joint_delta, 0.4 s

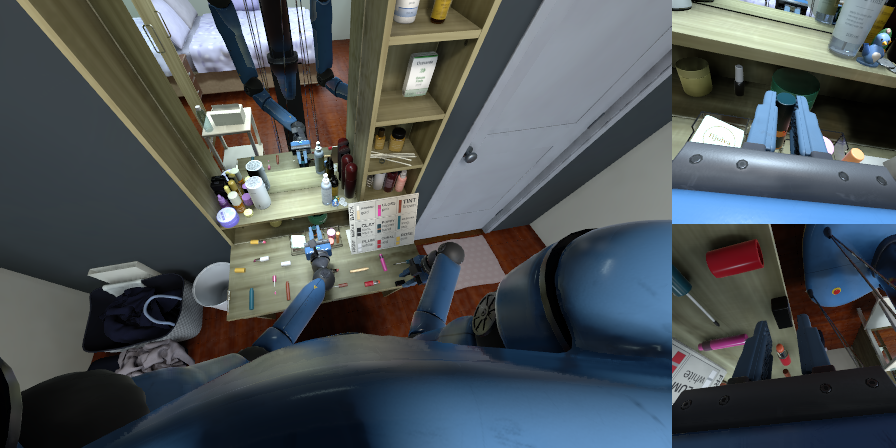R joints 40 -6 97 20 -106 -126, 324 -325 46, 1 42 -91, -100 2 0, 29. L joints -41 4 70 -92 -42 -77, 564 -13 117, 98 2 -19, 2 -100 0, 19. Torso joints 731. Base. Camera 98 -13 893, 52 -10 -85, -19 -98 0

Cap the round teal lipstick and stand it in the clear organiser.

R497504475497519487500 L503520431443497570481 B500500500
